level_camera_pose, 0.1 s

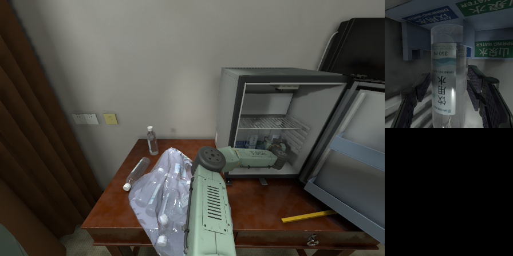R 484 452 676, 44 18 88, -90 0 45, 60. Base. Camera 586, 0 48 88, 100 0 0
R621613419544518588410500545060 B500500500

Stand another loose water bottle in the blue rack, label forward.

R617612412543519588410500544068
